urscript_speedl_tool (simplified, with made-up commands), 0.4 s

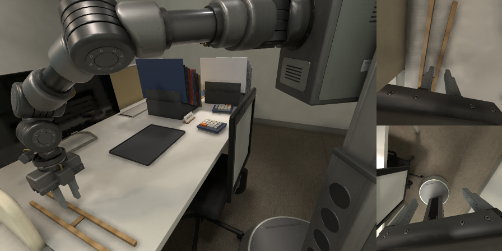R 588 151 834, 0 100 0, 100 0 7, 110. L -358 392 382, 0 100 0, 47 0 88, 26. Camera 1184, -3 43 90, 100 6 0

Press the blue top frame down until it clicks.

right: speedl(in_tool([0.000, 0.000, 0.000, 0.00, 0.00, 0.00]), a=5)
right: rq_move(0)
left: speedl(in_tool([-0.091, 0.093, -0.157, 0.01, 0.00, 0.00]), a=5)
left: rq_move(101)
